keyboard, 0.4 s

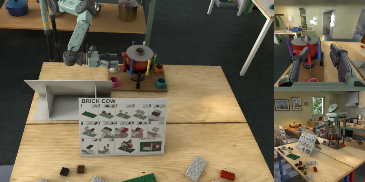R -43 906 1128, 98 8 16, 16 -1 -99, 67. Base. Camera 1139, 7 71 70, 100 -9 0

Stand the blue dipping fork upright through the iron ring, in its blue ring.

> a18 r32 s2 z53
